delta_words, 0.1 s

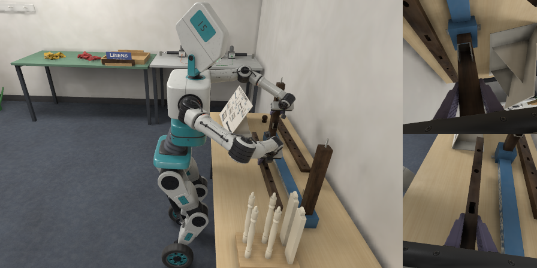R 362 847 1199, 0 82 57, 100 1 -1, 26. L 516 728 1604, 0 67 74, -100 0 1, 45. Base. Camera 958, 1 49 87, 100 -3 0

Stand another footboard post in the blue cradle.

R up 2 tipaway 0 close 26 L left 1 down 4 tipaway 0 close 10 B500500500
